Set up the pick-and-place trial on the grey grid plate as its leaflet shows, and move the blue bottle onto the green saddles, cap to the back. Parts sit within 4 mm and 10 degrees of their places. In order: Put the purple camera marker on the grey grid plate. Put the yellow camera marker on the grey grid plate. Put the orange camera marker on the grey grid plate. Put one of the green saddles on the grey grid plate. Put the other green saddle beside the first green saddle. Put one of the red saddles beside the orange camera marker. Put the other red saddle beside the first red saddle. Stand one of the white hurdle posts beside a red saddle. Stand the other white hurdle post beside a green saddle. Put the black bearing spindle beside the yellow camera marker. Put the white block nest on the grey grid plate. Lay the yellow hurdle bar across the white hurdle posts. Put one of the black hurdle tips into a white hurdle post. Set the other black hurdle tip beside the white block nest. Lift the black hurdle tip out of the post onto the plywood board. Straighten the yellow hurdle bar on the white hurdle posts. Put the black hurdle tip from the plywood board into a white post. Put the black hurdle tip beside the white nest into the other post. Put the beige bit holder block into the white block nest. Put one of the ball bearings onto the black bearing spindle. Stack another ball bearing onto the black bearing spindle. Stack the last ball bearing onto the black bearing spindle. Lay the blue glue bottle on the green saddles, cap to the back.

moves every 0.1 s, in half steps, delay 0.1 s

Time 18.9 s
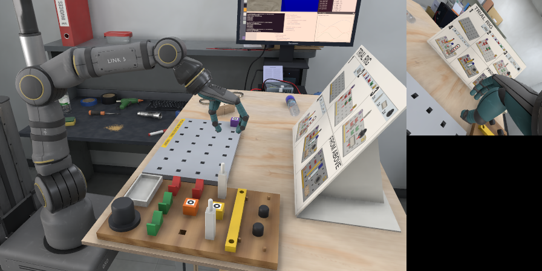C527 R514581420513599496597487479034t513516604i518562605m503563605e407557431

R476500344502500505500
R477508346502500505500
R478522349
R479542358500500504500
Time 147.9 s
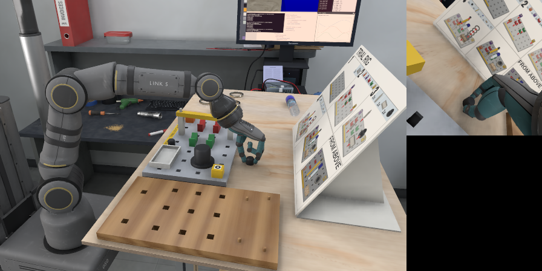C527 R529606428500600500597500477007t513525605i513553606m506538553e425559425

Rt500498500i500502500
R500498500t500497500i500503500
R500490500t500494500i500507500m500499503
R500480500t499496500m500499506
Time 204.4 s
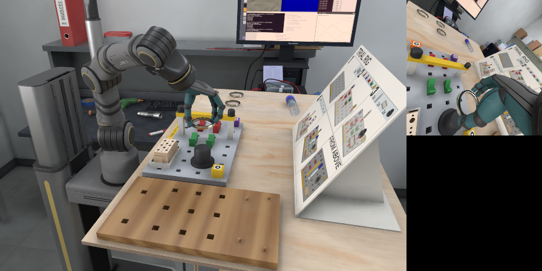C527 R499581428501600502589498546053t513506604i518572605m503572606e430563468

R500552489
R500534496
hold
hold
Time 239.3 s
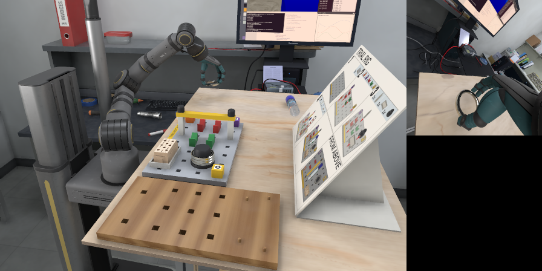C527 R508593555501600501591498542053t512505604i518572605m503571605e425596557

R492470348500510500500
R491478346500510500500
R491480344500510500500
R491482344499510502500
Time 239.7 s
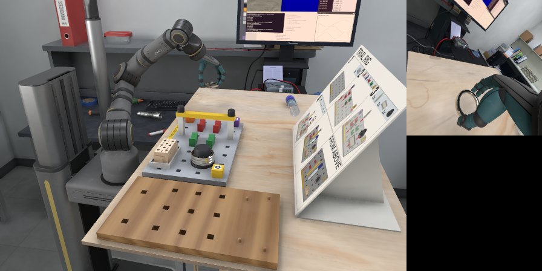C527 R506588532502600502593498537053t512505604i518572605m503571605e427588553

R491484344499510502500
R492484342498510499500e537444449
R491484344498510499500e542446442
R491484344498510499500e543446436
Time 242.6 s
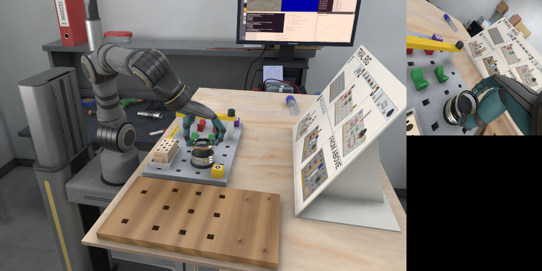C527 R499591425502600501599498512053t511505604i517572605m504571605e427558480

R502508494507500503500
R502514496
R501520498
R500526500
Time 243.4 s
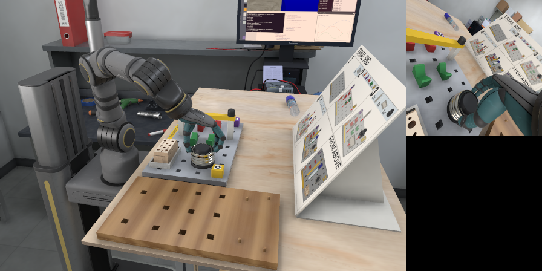C527 R499595424501600504599499512053t511505604i517572605m504571605e426559478

hold
hold
Rt501505500
hold
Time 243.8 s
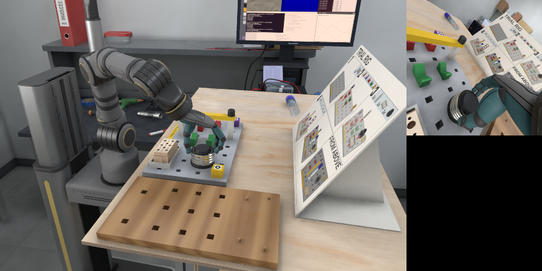C527 R499596424501600504599499512053t511505604i517572605m504571605e426559477

hold
R502500501
hold
hold
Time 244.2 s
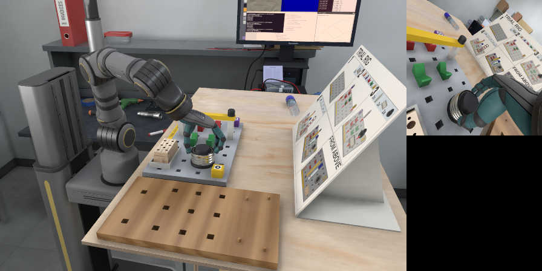C527 R499596424501600504599499512053t512505604i517572605m504571605e426559477

Rt500504500i500497500m500499500
Rt500501500i500499500
Rt500499500i500501500m500501500
Rt500499500i500502500m500502500
Rt500498500i500502500m500503500
R500494500t500497500i500503500m500503500
R502472501501500498500t500495500i500505500m500506500
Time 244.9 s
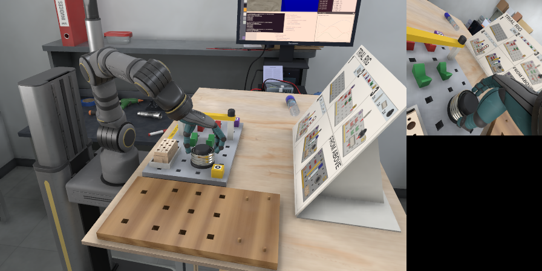C527 R499596424501600504599499512057t512504604i517573605m504573605e426559478

R504444502501502498500i500505500
R512414514500504496500t501498500
R525398528499506493500
R545404557500506491500
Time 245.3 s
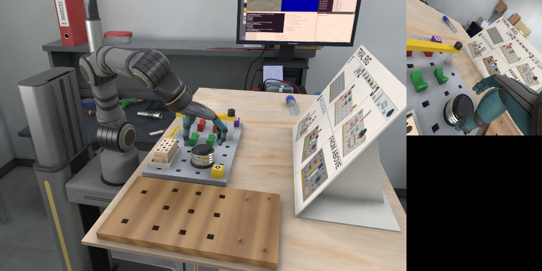C527 R500589425502600504599498511066t512499604i517578605m504578605e426559477

R566426579500506491500
R582454599500506491500
R588476608500506491500
R591492611500506491500
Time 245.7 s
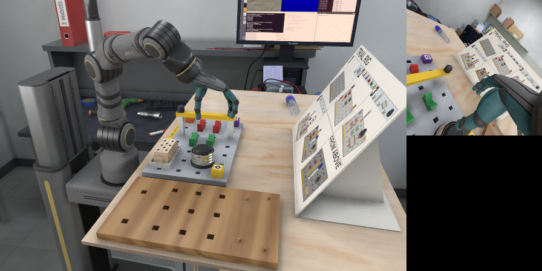C527 R509576435506600503599493508067t513499604i517579605m504579605e430558482

R593502612500506491500
R593506612500506491500
R593508612500508491500e518500549
R593510612500508491500e509500524
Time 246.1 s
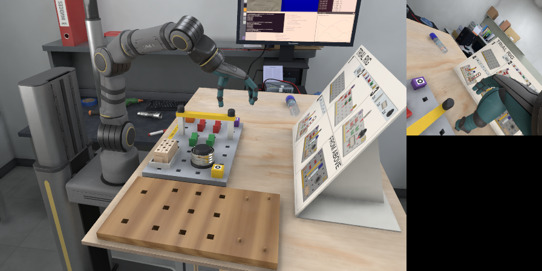C527 R523575453511599503599489504067t513499604i517579605m504579605e433557492

R594510610498508490500e502502481
R593508612498506488500e504506445
R595506613498506488500e520510433
R595506613499506487500
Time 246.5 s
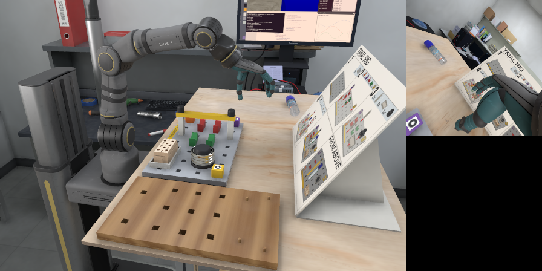C527 R538577470515599501599485500067t513499604i517579605m504579605e434557491

R597508614500506489500
R599512615500506489500
R599512615500506489500
R597516614498506488500
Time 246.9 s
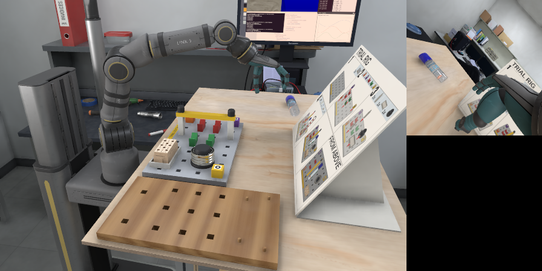C527 R552578488520598500598480497067t513499604i517579605m504579605e442559483

R595518613498506490500
R593528612498506490500
R590538609498508490500
R576558592498506490500
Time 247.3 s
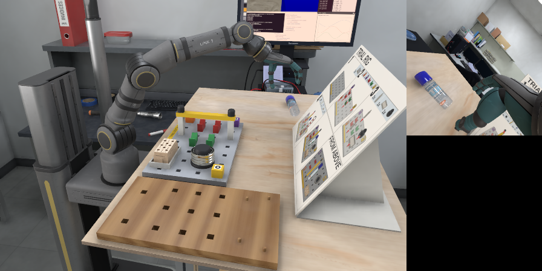C527 R567580505525597499597475494067t513499604i517579605m504579605e458565486

R557572570498506490500
R535574541
R517562521498504495500
R507542505
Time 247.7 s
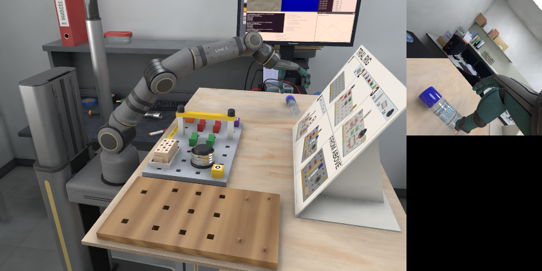C527 R578590518529596498595471491067t513499604i517579605m504579605e467570492

R502522501
hold
hold
hold
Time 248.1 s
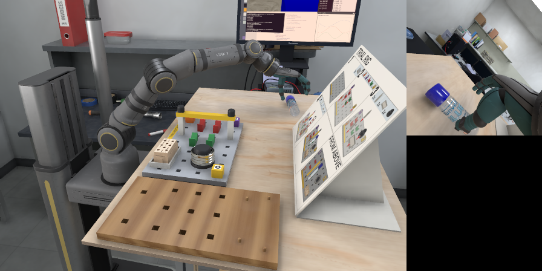C527 R579595519531595497595469490067t513499604i517579605m504579605e467570492

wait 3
R499498497
hold
hold
R500506496t500506500i500496500m500495500
R500516496
R500522496500498500500t500506500i500496500m500495500
R499526497t500505500i500496500m500495500e498500488
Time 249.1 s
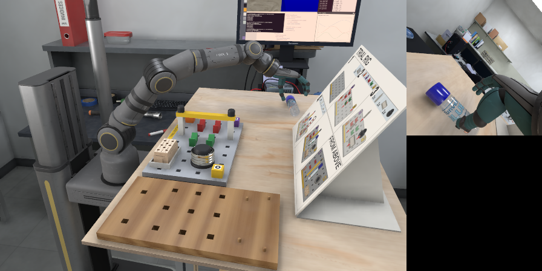C527 R579596518531595496595469490060t513503604i517576605m504575605e466570492

R499528497t500504500i500496500m500495500
R499528497i500495500
R501528498t500504500i500498500m500499500
R500526500t500509500i500495500m500498500
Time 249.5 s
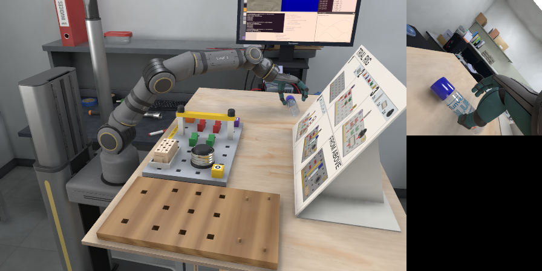C527 R578600518531595497595469491050t513508604i517572605m504570605e466570491

Rt500501500i500499500m499500500
hold
Rm500501500
hold
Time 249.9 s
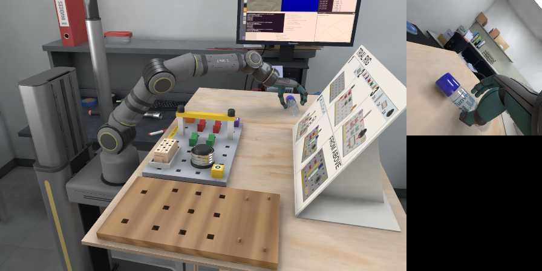C527 R579603518531595497595469491045t513512604i517569605m503569605e466570490

hold
R499502497t500505500i500495500m500495500
R499504497
Rt500505500m500495500
Rt500504500i500495500m500495500
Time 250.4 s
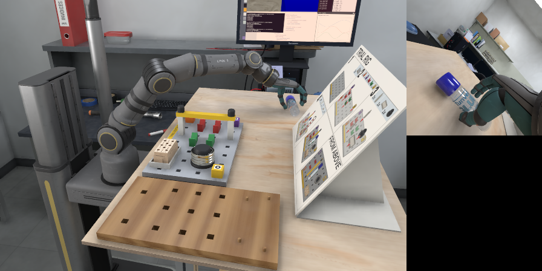C527 R578604518531595497595469491041t513513604i517566605m504567605e466570490

Rt500504500i500495500m500495500
Rt500504500i500495500m500495500
Rt500504500i500495500m500495500
Rt500504500i500495500m500495500
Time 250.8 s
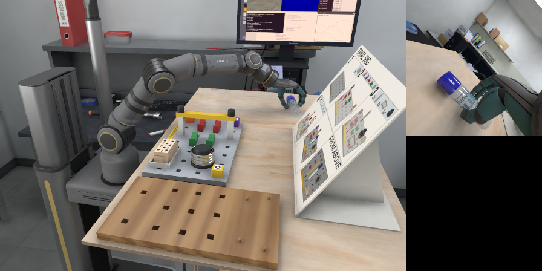C527 R578604518531595497595469491031t513517604i517561605m504561605e466570490

Rt500501500i500499500m500499500
R499496497t500507499i500496499m500499499
R494476493502504501500t501513497i500492498m500497499
R488452486504508502500t501517496i500489497m500495498
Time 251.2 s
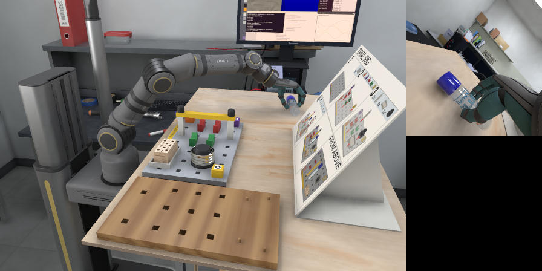C527 R578604518531595497595469491029t513517605i517559606m504559605e466570490

R468438469506522502500
R447440451508534506500t501517496i500488497m500493498
R429450437510544507500
R420460428511548509500
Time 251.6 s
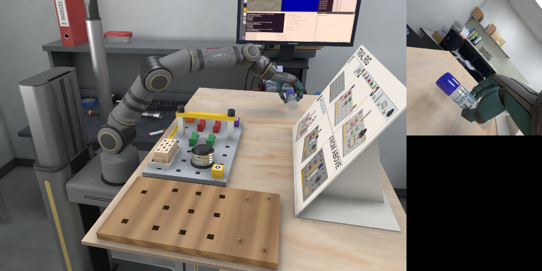C527 R575597515529596496594471482027t513519604i518558605m503559605e462567491

R417466425513550510500m500494499
R416468422513550510500
R416470422513550510500
R416470422511550509500
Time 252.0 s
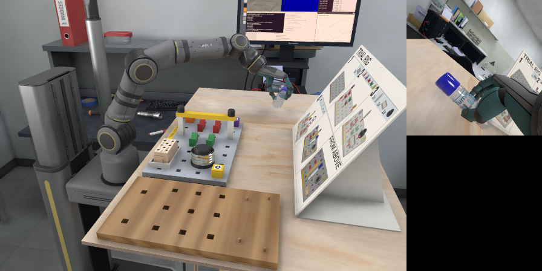C527 R562591504524597496587477456027t513518605i518558605m503558605e452562492

R416472422510550511500
R416472422512550512500
R416472422512550512500
R416472422513550510500
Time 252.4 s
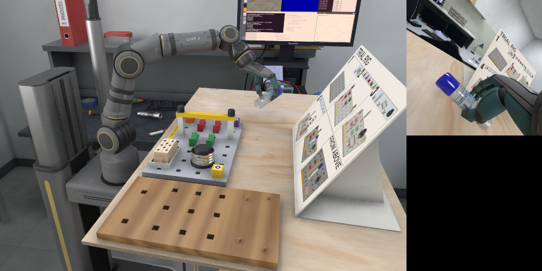C527 R548586492518598497573485434027t513518605i518558605m503558606e443558494

R414472421513550510500
R414472421513550510500
R415472420510550511500
R417472420510552511500
